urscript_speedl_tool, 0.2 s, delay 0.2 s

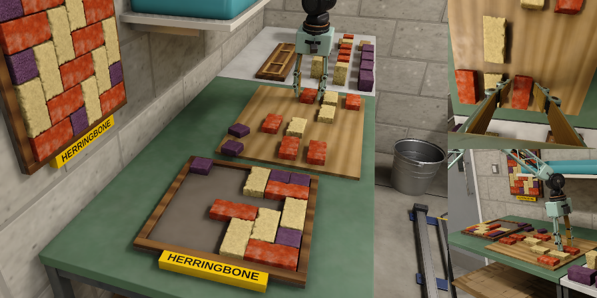R 324 570 1360, 4 99 11, -94 0 35, 66. Base. Camera 622, 0 52 85, 100 -1 0

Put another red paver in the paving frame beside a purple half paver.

speedl(in_tool([0.000, 0.000, 0.000, 0.00, 0.00, 0.00]), a=5)
rq_move(197)
set_base([0.000, 0.000, 0.00])
